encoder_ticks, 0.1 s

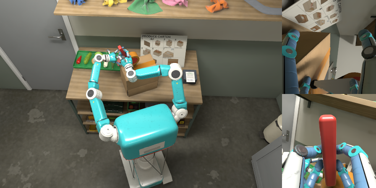R joints 154 37 -101 98 -126 77 41, 505 8 467, 100 0 5, 2 -88 -47, 28, tips 0 -21 123, 20 0 122, 0 21 122, -20 0 122. L joints 97 27 -44 38 -46 69 -15, 628 -19 287, 3 -97 -25, 72 -15 67, 124, tips 0 73 123, 73 0 123, 0 -65 126, -72 0 123. Torso joints 322. Base. Camera -584 243 1642, 51 -17 -84, -32 -95 0
3804,2469,897,3165,620,2924,2519,28,0,-21,123,20,0,122,0,21,122,-20,0,122,3147,2354,1545,2479,1520,2836,1882,124,0,73,123,73,0,123,0,-65,126,-72,0,123,322,0,0,2048

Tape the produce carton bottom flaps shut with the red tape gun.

3811,2349,890,3061,649,2921,2469,13,0,7,106,-17,4,96,-2,-21,82,21,3,82,3142,2349,1543,2480,1514,2826,1871,126,0,73,123,73,0,123,0,-80,120,-72,0,123,321,0,0,2048
